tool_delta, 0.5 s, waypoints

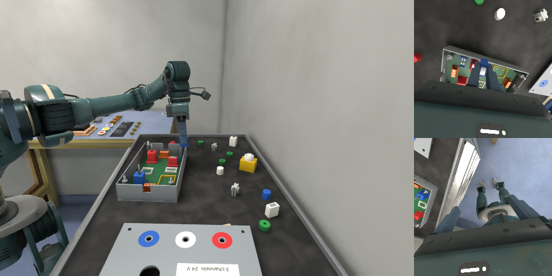R -395 156 331, 0 100 0, -68 0 -73, 110. L -67 261 645, 9 99 -9, 10 -10 -99, 14. Base. Camera 1457, 1 37 93, 100 -3 0

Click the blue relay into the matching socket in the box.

R500500500500500500500 L464442529511491510492
